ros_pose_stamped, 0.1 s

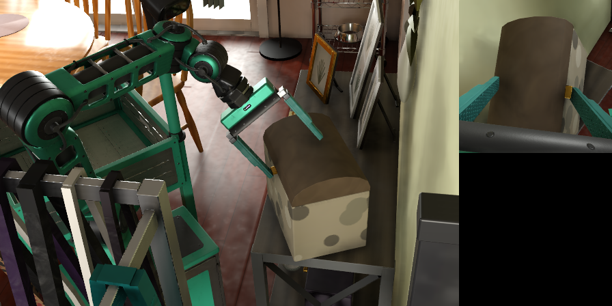R 503 340 209, 48 40 -78, -28 -77 -57, 128. Camera 1351 -248 1047, -70 36 -62, 52 85 -10
pose: {position: {x: 0.5032, y: 0.3402, z: 0.2095}, orientation: {x: -0.920, y: 0.209, z: -0.203, w: 0.263}}
gripper: {position: 0.1280}

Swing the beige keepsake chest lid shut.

pose: {position: {x: 0.5028, y: 0.3394, z: 0.2065}, orientation: {x: -0.919, y: 0.210, z: -0.203, w: 0.264}}
